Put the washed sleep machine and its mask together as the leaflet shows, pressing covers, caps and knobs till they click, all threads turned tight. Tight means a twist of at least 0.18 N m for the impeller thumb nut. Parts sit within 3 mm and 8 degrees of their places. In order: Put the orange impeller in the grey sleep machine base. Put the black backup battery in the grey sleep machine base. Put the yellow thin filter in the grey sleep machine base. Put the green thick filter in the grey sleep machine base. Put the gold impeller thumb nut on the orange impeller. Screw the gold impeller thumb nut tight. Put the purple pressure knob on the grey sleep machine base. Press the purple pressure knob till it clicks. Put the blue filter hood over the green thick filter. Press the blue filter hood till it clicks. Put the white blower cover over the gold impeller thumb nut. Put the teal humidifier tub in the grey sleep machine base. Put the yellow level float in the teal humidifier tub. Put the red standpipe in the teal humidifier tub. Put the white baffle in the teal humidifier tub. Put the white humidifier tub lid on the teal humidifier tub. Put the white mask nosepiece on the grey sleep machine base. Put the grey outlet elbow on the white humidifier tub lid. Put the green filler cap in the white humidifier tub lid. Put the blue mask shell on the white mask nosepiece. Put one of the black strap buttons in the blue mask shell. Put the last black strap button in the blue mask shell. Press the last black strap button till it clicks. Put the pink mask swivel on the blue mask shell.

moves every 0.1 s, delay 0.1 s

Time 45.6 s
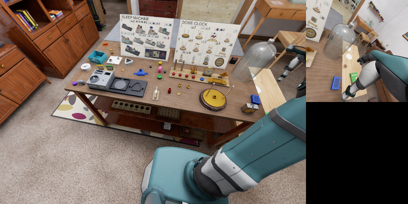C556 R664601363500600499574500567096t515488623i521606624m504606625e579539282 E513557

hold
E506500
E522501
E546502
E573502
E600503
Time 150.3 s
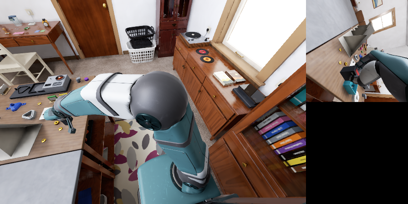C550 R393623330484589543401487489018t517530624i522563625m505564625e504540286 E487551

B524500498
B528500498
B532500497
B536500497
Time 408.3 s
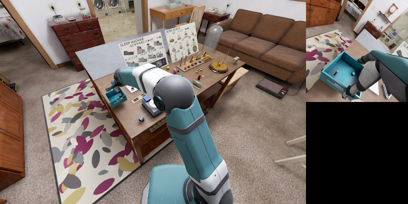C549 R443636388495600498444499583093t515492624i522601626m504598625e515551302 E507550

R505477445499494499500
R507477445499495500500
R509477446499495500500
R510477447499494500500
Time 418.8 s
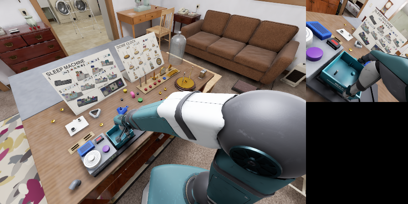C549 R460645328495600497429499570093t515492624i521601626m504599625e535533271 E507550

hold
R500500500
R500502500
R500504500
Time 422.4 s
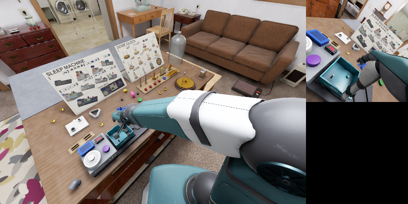C549 R460636328495600497429499570096t515488623i521604625m504606626e539532267 E507550

hold
R500500500
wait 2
Ri501502499m501500499
Ri502502499m502500499
Rm502500500
Ri502503499
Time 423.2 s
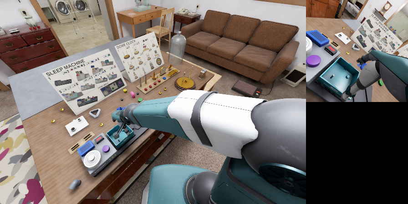C549 R460636328495600497429499570096t515488623i522603625m505606625e540532266 E507550

hold
hold
hold
R498499506500501500500t500510501i500495500m500494499
R495498514499503501500t500516501i500489500m500488499
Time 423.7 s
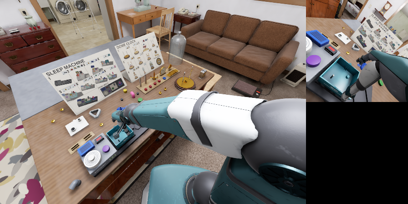C549 R460636329495600497429499570096t515488623i524603625m506606626e540532266 E507550

R490497525499505501500t500515501m500488500
R487495534499506501500t500512500i500494498m500487500
R486494544499508502500t500513500i500492499m500487500
R486494550499509502500t500514500i500488500m500488500
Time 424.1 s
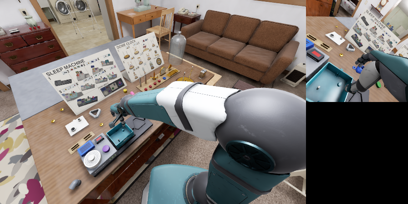C549 R455634341494600495435499576069t515506624i523591625m506590625e534533272 E507550

R488494553499509502500t500511500i500487500m501488500
R490494554499510502500t500503500i500489500m501490500
R492497555499510503500t500502500i500495500m500495500
R494502555500509503500t500498500i501500500m499500500
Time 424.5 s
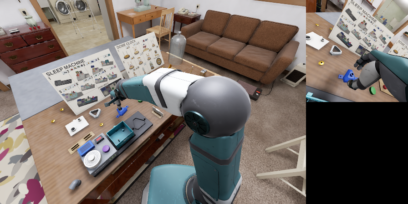C549 R449632363490599494446500584043t515517624i523576625m507576625e526538284 E507550

R496508554500508502500t500505500i500498500m500498500
R499512553500508502500t500502500i500498500m500498500
R501516553500509503500t500508499i499495500m500496500
R502518552500509503500t500501500i500499500m500499500
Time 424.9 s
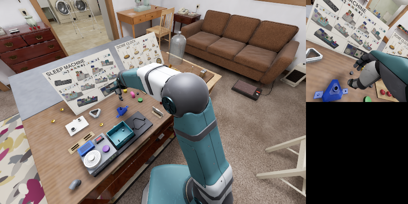C549 R447636386486599494457500590039t515520624i524574625m506574625e518547298 E507550

R503518552500508502500t500499500m500501500
R505518553500508502500
R506517549500508502500
R507514542500507502500
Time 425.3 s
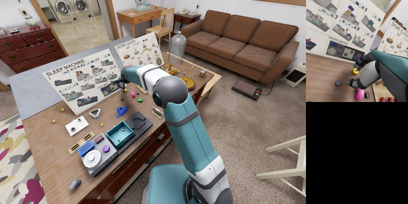C549 R448644408483598494469501595038t515520624i524573625m506574625e514560313 E507550

R506510531500505502500
R504507520501503501500
R503503511
hold
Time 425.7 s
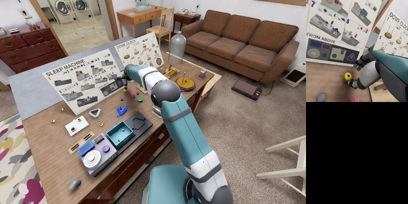C549 R449648419481598494475500597039t515520624i524573625m506574625e512570322 E507550

hold
hold
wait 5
R498503499
R496507498
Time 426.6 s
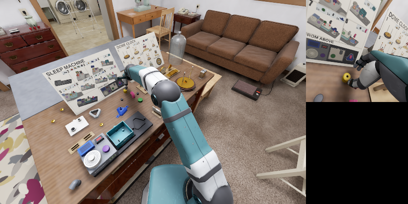C549 R450648420481598495475500597039t515520624i524573625m506574625e512571322 E507550

R494512497500499500500
R494515496
R496516497
R498514499
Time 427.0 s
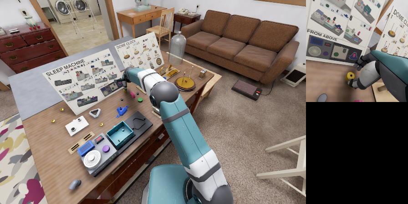C549 R448652419481598495474500596039t515520624i524573625m506574625e511573322 E507550

R499511499500500500500
R500507499
hold
hold
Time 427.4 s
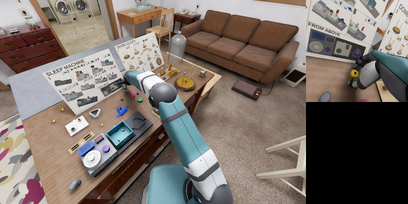C549 R447657418480598495473500596039t515520624i524573625m506574625e510574323 E507550

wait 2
Rt500505500i500495500m500496500
hold
Ri500495500m500496500
Rt500504500i500495500m500496500
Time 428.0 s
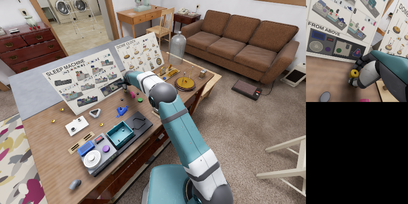C549 R447657418480598495473500596031t515524624i524569625m506571625e510574323 E507550

Rt500504500i500495500m500496500
Rt500504500i500495500m500496500
Rt500504500i500495500m500496500
Rt500501500i500497500m500496500
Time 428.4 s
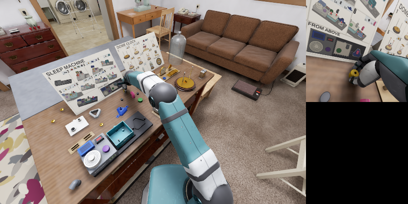C549 R447657418480598495473500596022t515528624i524564626m506566625e510574323 E507550

Rt500499500i500500499m500496500
Rt500503499i500497499m500499500
Rt501511498i499495499m500498499
Rt501514497i499494499m500497499
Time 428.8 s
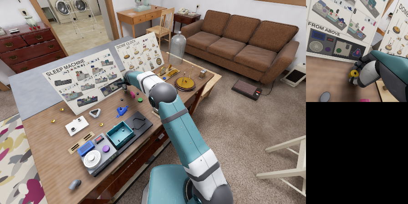C549 R447657418480598495473500596021t515527624i524562625m506564625e510574323 E507550

Rt501512497m500496498
Rt501511497i499493498m500495498
Rt501511497i499492498m500494498
hold
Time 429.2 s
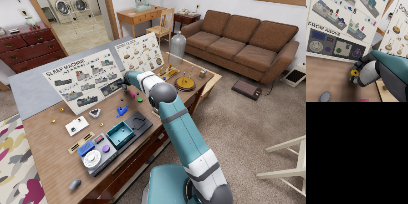C549 R447657418480598495473500596018t515530624i524562626m506564625e510574323 E507550

hold
R500497500t501513497
R501493500
R503485495
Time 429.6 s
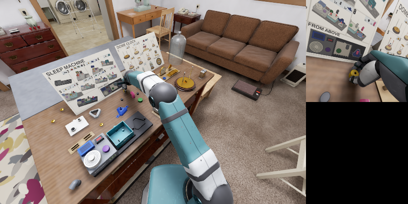C549 R447656418480598495473500596018t515529624i524561626m507564625e510574323 E507550

R507478488t501514496
R513472478
R518468469t502514496
R522466462t502515495i498492497m499493497
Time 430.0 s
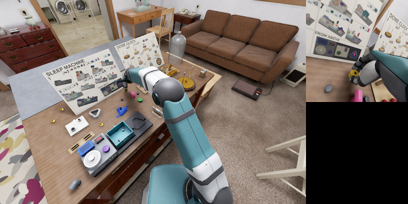C549 R451646412480598495474499596018t515530624i524561626m507564625e513565318 E507550

R525467458t502516495i498491497
R527470455
R527474453
R528480450
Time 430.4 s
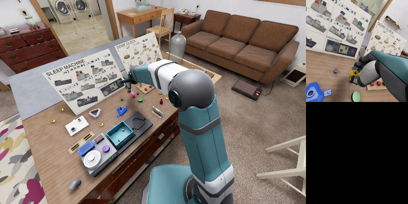C549 R462633393480598496474499596018t515530624i524561625m506564625e523547302 E507550

R529485449
R528489452
R525492457
R518494468
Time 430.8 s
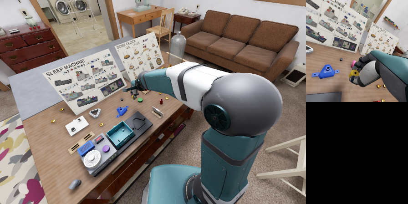C549 R474627373480598496474499596018t515530624i524561625m506564625e534536283 E507550

R512496479
R506499490
hold
hold
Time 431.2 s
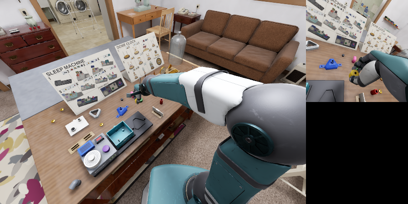C549 R479625365480598495474499596018t515530624i524561625m506564625e539533274 E507550

hold
B500500499
B500500493
B501500482
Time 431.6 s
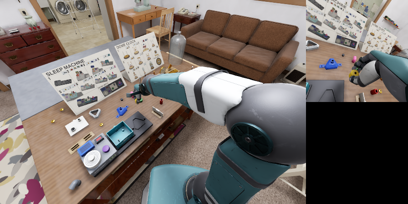C549 R479626365480598495474500596018t515530624i524561625m506564625e539533274 E507550

R500500500 B501500469
R501500500 B500500456
B500500446
R501499500 B500500438
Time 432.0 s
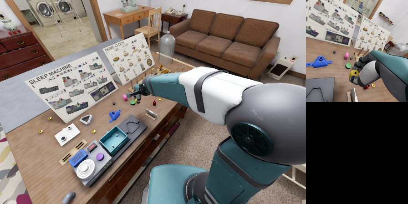C549 R479626365481598495474500596018t515530624i524561625m506564625e539533274 E507550

B501500431
B501500426
B501500423
B501500423
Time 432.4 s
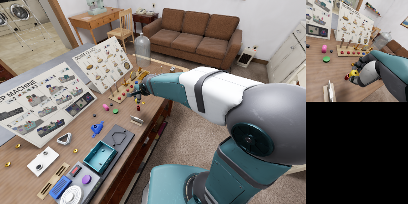C549 R479625365481598495474500596018t515530624i524561625m506564625e539533273 E507550

B501500426
B501500430
B501500436
B501500445
